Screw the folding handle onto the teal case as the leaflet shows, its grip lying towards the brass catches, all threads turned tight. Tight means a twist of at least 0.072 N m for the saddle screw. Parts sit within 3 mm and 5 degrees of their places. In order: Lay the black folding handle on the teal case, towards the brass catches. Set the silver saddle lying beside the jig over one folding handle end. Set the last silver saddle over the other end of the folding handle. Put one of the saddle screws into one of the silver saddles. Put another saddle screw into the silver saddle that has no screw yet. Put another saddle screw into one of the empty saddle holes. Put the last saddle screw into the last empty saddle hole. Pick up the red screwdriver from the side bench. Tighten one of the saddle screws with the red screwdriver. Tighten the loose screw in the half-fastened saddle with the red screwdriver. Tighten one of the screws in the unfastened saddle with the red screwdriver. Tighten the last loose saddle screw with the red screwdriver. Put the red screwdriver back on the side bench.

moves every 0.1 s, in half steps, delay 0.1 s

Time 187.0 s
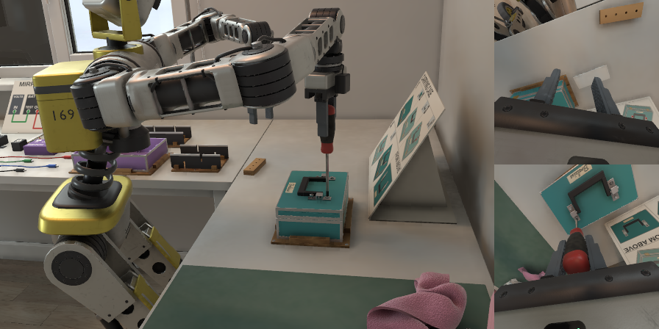C520 R535579509499600500560500580029e503535446 L503589579500600500569500572052e472533644

R498504500502620502500
R500504500502620502500
R498504502502618502500
R498504502500620500500
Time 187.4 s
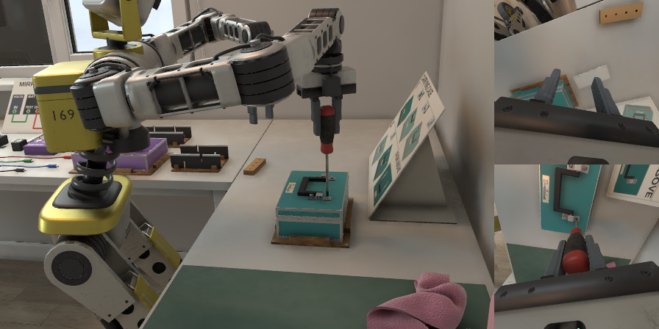C520 R535579509500600501600500505029e502534445 L504589579500600500569500572052e472533644

R498504502502620500500e498486500
R500504502502620500500
R500504502502620500500
R500504502502620500500
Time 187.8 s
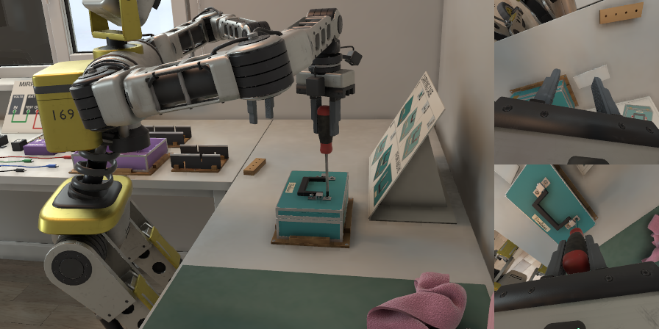C520 R535579509501600500567499426029e502532445 L503589579500600500569500572052e472533644

R500504502502618500500
R500504502502618500500
R500504502502620500500
R500504500502620500500
